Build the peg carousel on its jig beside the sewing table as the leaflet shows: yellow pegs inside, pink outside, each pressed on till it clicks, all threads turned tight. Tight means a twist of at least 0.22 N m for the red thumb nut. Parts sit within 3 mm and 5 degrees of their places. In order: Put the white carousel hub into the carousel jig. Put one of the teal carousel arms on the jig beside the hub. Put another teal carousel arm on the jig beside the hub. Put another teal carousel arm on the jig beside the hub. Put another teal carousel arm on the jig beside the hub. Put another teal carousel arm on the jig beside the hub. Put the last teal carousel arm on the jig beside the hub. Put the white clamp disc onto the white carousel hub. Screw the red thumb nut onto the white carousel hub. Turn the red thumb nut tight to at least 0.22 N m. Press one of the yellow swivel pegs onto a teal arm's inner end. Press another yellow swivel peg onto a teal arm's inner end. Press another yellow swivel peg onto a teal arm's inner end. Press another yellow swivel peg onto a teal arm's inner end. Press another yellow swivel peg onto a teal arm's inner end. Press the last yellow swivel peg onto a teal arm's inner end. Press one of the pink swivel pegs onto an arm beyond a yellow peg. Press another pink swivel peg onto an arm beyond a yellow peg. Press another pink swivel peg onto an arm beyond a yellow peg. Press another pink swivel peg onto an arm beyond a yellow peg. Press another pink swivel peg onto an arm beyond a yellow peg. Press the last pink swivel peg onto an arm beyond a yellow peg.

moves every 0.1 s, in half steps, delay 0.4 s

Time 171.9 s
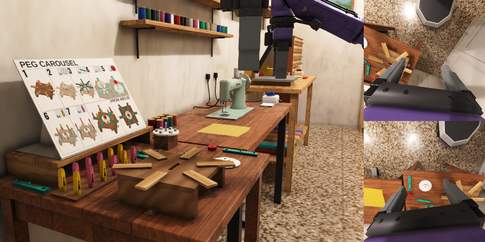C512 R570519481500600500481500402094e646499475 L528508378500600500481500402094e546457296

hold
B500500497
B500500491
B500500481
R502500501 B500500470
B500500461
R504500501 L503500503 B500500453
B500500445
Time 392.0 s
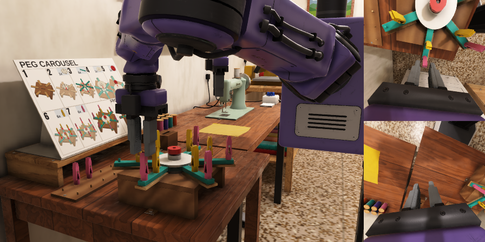C512 R530538524500600500509500400024e605488563 L480551407500600500591500458024e506488328

L397526583
L397538583
L399552580
L402560576
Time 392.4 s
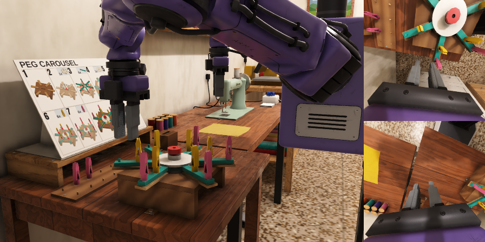C512 R530538525500600500509500400024e605488563 L469546416500600499590499457024e499482339

L407566570503502503500
L414566566
L425562556
L437556548
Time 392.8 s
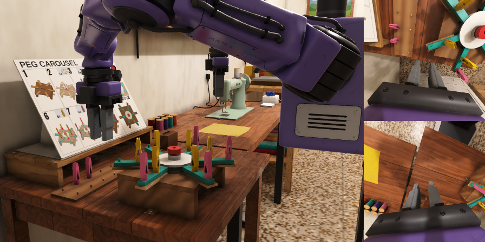C512 R530538525500600500509500400024e605488563 L453550428501600499590499457024e490482358

L452548537
L465542528
L480528514
hold
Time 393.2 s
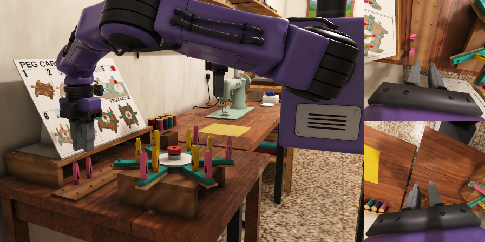C512 R530538525500600500509500400024e605488563 L437562441501600500590499457024e484489375

hold
hold
hold
hold
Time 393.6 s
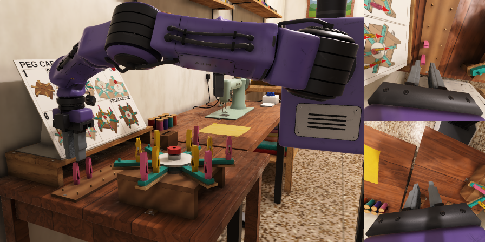C512 R530538525500600500509500400024e605488563 L430569447501600500590499456024e483496385

L497516500
L497530500
L500538500
L500534500
L500522500
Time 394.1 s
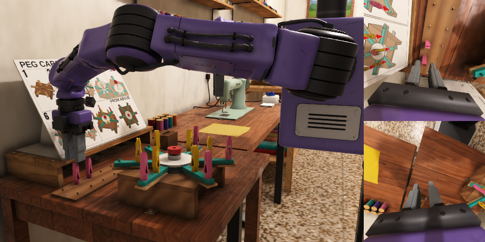C512 R530538525500600500509500400024e605488563 L430570447500600500590500456024e483496385

L500512500499500502476
L500504500
L500504500
hold
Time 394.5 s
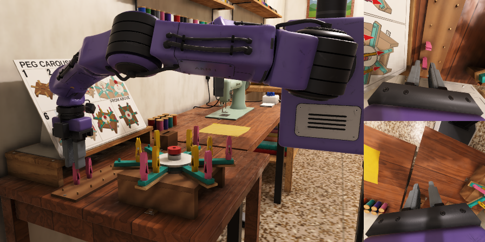C512 R530538525500600500509500400024e605488563 L429575447500600500590500457024e483499386

L500502500
L500494500
L500482500
L500462500
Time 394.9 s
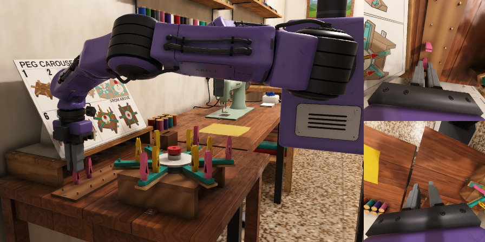C512 R530538525500600500509500400024e605488563 L429577447499600500590500457011e483499386

L501446498500502500500
L510442495500514500500
L518444492501528498500
L529452488501540498500
L536456486498544499500
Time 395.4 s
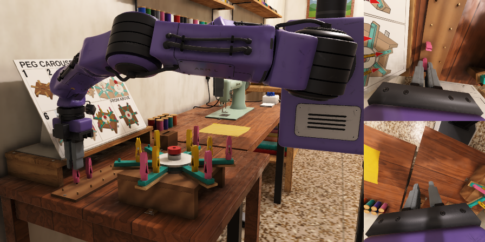C512 R530538525500600500509500400024e605489563 L429574447499600500590501457011e483498386

L540460484498544499500
L541462483498544499500
L543464484498544499500
L543464484500544500500
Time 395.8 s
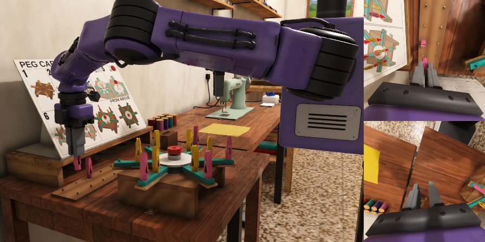C512 R530538525500600500509500400024e605488563 L432565446499600500584501445011e484492382

L546466484500544500500
L547470482500542497500
L550474482500542497500
L551480481498542499500
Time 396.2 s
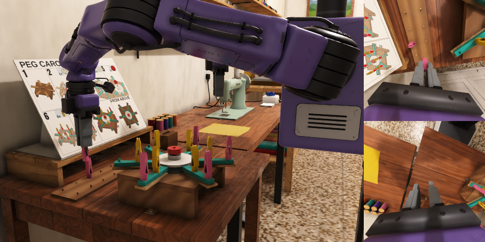C512 R530538525500600500509500400024e605488563 L438558443499600500566500425011e485487375

L552484479500544500500
L552492479498544499500
L552496479498542499500
L548502481498540499500
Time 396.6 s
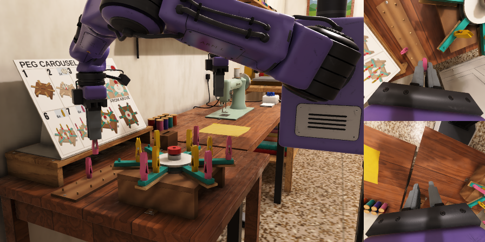C512 R530538525500600500509500400024e605488563 L446553440499600500545500411011e487482368

L540508484500530500500
L532514488498518499500
hold
L508506497
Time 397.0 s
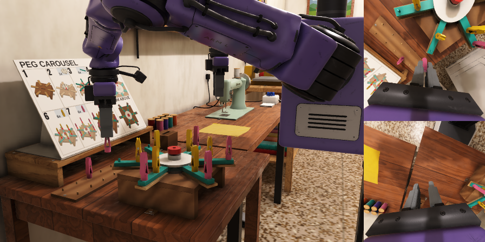C512 R530538525500600500509500400024e605488563 L455551437499600500521500402011e489480362

L501502498501500498500
hold
hold
hold
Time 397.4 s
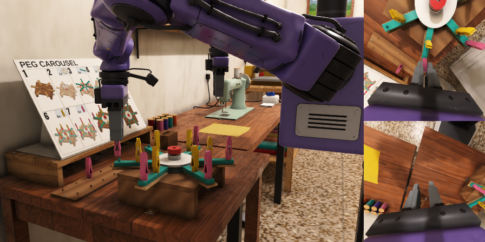C512 R530538524500600500509500400024e605488563 L461553435499600499508499400011e490480358

L502504501500502500500
L503508503502504501500
L503514503
L502514501
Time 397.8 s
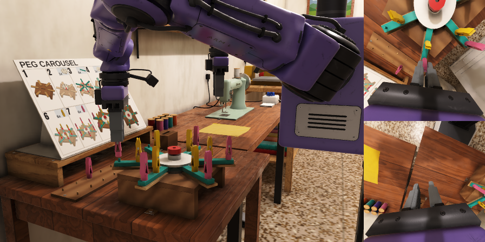C512 R530538525500600500509500400024e605488563 L461553435500600500508500400011e490480358

L500518500
L500518500
L500520500
L500520500
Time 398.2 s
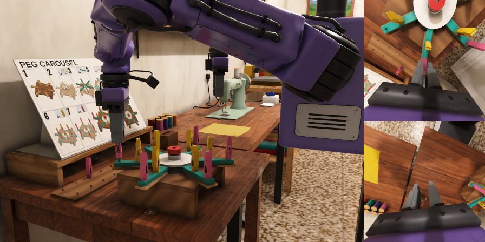C512 R530538525500600500509500400024e605488563 L461554435499600501506501400011e490481358

L500518500
L500514500
L500500500
L500490500
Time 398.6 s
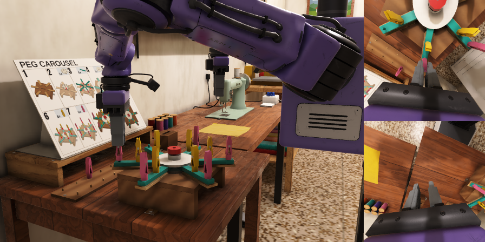C512 R531538524500600500509500400024e605488563 L462556435499600501506501400011e489481358

L500488500
hold
hold
hold
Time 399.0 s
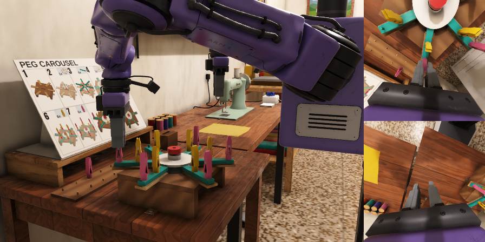C512 R530538524500600500509500400024e605489563 L462557435499600501506501400011e489482358

hold
hold
L501504498
L501508498
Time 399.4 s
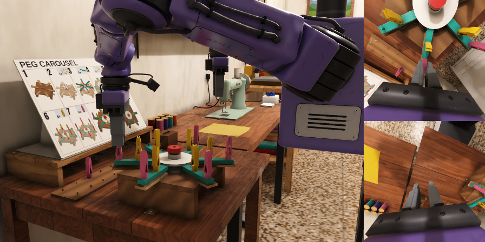C512 R530538525500600500509500400024e605488563 L462555435499600501506501400011e490481358

L500508497
L501504498500500500513
hold
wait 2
L498496499
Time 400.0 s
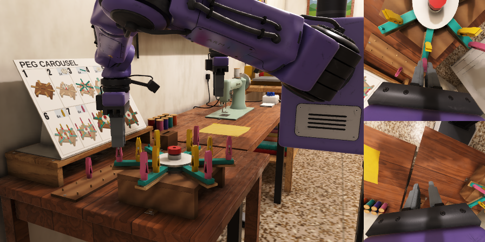C512 R530538525500600500509500400024e605488563 L462556435499600501506501400011e489482358

L498476499
L499454502500498500500
L491442511500484500500
L480444520498470499500
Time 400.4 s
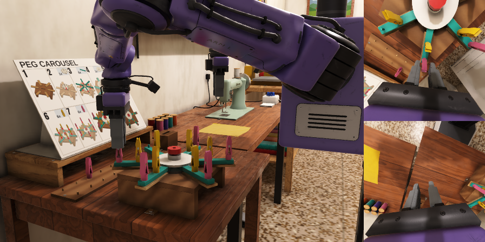C512 R530538525500600500509500400024e605488563 L462557435499600501506501400024e489482357

L465462531498458499500
L452480540500454500500
L448500545500452500500
L447514546500452500500
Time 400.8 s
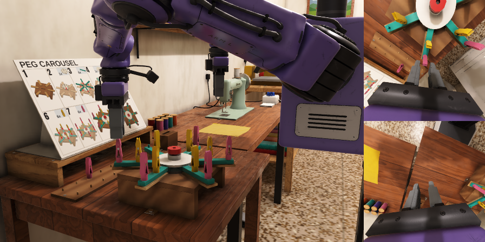C512 R530538524500600500509500400024e605488563 L461551435499600501508501400024e490479357

L449528543502452501500
L451540542502452501500
L453548539502450501500
L456552536502450501500
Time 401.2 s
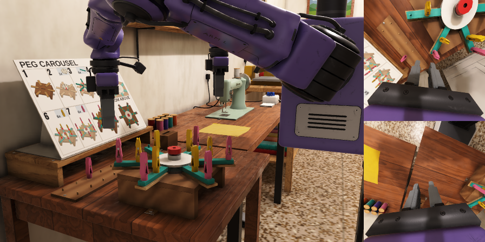C512 R530538525500600500509500400024e605488563 L454546441500600500533500406024e489478366

L460554534500450503500
L461556533500452503500
L463558531502452501500
L464560530502454501500
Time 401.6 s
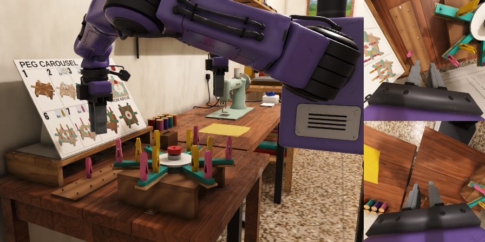C512 R530538525500600500509500400024e605488563 L445553449500600500562500421024e486482376

L471558525500460500500
L477550520500472500500
L485534511500484503500
hold
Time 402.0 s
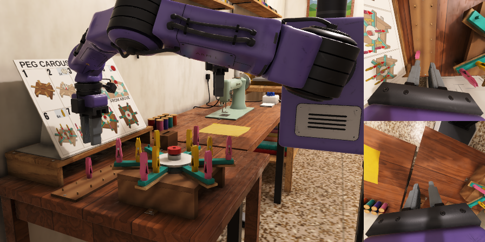C512 R530538525500600500509500400024e605488563 L438562455500600500581500442024e484489385

L497506500
hold
L500500500500500500500
hold
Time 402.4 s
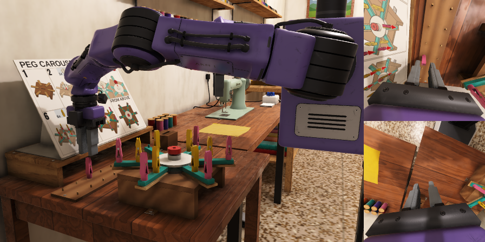C512 R530538525500600500509500400024e605488563 L435570458500600500590500455024e484496392

hold
L500516500
L498530499501498498500
L498538499
L498532499
L500522500
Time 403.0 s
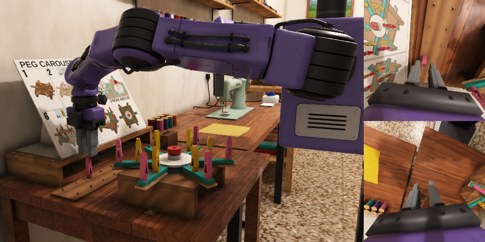C512 R530538525500600500509500400024e605488563 L435570458499600500590501456024e484496393

L500510500500500500476
L500506500
hold
L500504500
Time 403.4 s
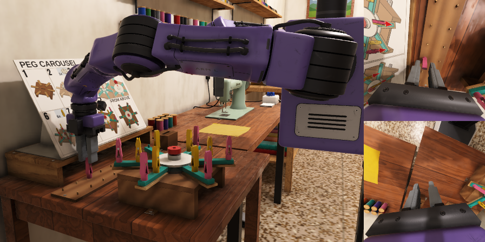C512 R530538525500600500509500400024e605488563 L434575458500600500590500457024e484499393

L500502500
L500496500
L500484500
L500464500
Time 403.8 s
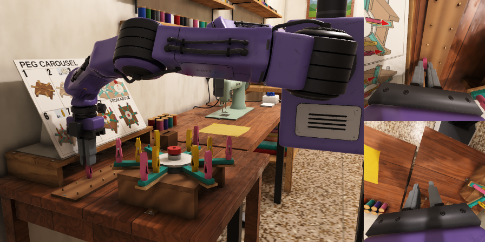C512 R530538525500600500509500400024e605488563 L434576458500600500590500457011e484500393

L503444500500498500500
L516438503500484500500
L530442505498470499500
L542448507498460499500
L549454508500456500500
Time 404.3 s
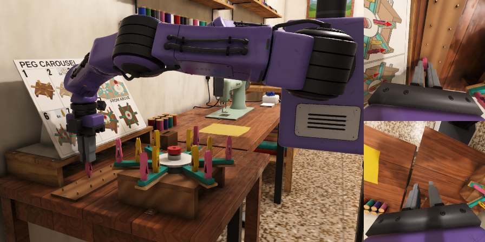C512 R530538525500600500509500400024e605489563 L434574458500600500590500457011e484499393

L553458509500456500500
L556460509500456500500
L557462510498456499500
L559464509498454499500
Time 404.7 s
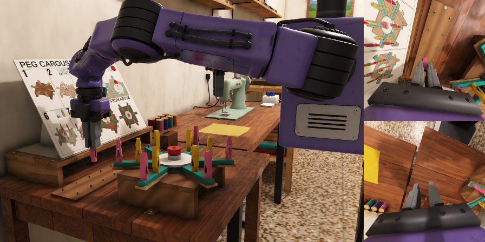C512 R530538525500600500509500400024e605488563 L439563459500600500596500472011e484493391

L560468510500454500500
L562472511500456500500
L565476511500456500500
L565480511501456498500
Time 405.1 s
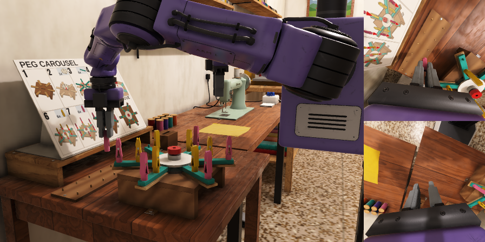C512 R530538525500600500509500400024e605488563 L449557460500600500600500498011e485487387

L566488512501454498500
L566494512498456499500
L565498511498458499500
L557502510498462499500
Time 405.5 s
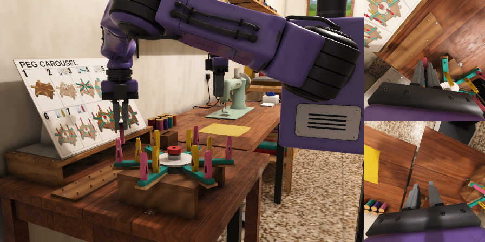C512 R530538525500600500509500400024e605488563 L459552462499600500597501525011e486483384

L546508508500472500500
L534512506500484500500
L521512503
hold
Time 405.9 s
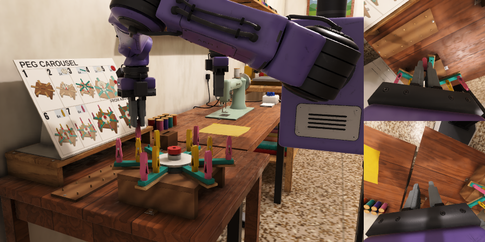C512 R530538525500600500509500400024e605488563 L470551464500600500587500549011e487481383

L503502500501498498500
hold
hold
hold
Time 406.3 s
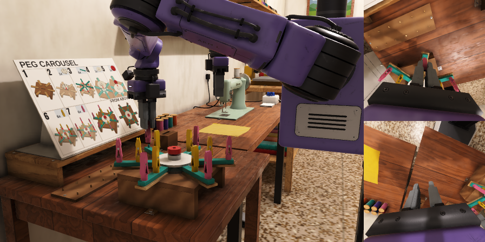C512 R530538525500600500509500400024e605488563 L476553465500600500582500557011e487481384

L500504500499502502500
L500510500497504500500
L500514500
L500514500
L500516500
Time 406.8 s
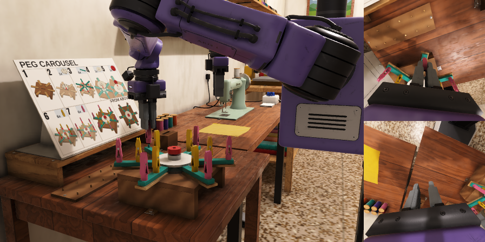C512 R530538525500600500509500400024e605488563 L476553465500600500582500558011e487481383

L500518500
L500520500
L498520499
L498518499500500500500
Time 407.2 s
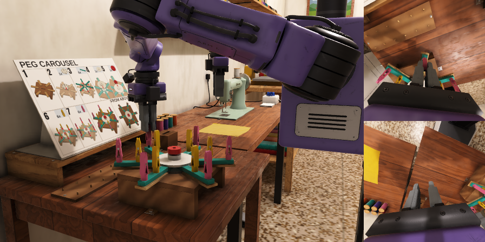C512 R530538525500600500509500400024e605488563 L476555465500600499583500556011e487482384

hold
L498500499
L498490499
hold
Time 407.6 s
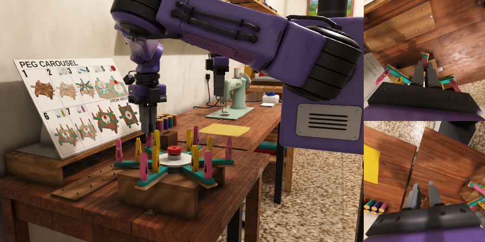C512 R531538524500600500509500400024e605488563 L476556465500600499583501556011e486482385

L500490500
hold
hold
hold
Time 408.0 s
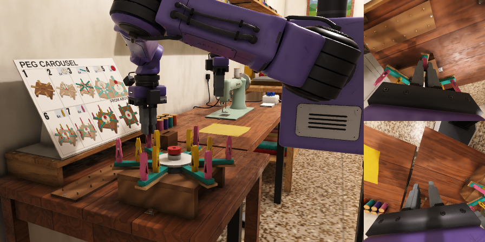C512 R530538525500600500509500400024e605489563 L476556465500600499583501556011e486483384

hold
L500504500
L500508500
L500508500
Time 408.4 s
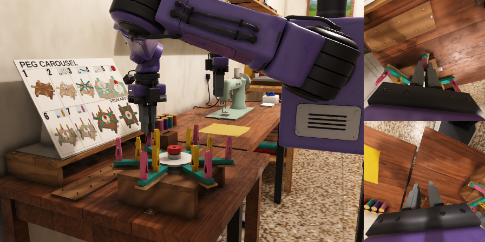C512 R530538525500600500509500400024e605488563 L476555465500600499583501556011e486482384

L500504500500500500513
hold
hold
hold
L501496498
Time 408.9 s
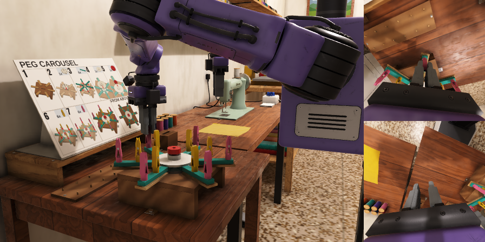C512 R530538525500600500509500400024e605488563 L476556465500600499583501556011e486483384

L501476498
L501452498500500500540
L503434500500500500540
L508426497500500500540
L524424494500500500534
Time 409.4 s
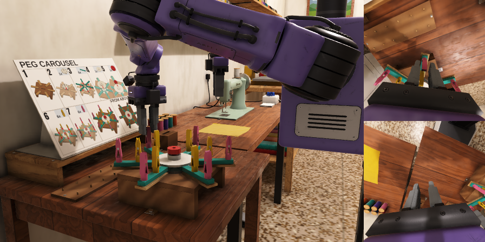C512 R530538525500600500509500400024e605488563 L476556465500600499583501556024e486483384

L539424489
L551434484
L557450480
L555466482
